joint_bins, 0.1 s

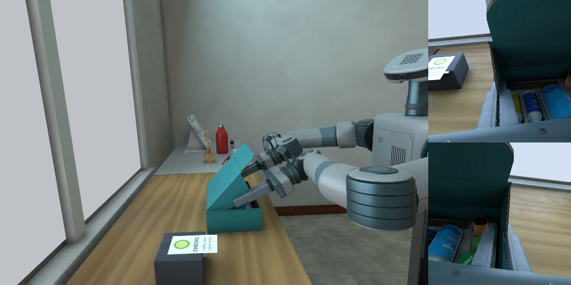R joints 80 33 -82 129 -160 98 88, 679 -104 916, 90 1 -43, 0 -100 -4, 18. L joints 92 34 -96 130 -157 97 101, 678 128 916, 91 5 -42, 7 -100 3, 2. Torso joints 534. Base. Camera 726 884 1248, 2 -98 -18, -100 -1 -5

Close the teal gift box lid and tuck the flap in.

130 132 132 136 143 128 127 36 127 128 128 128 127 128 128 2 129 128 128 128
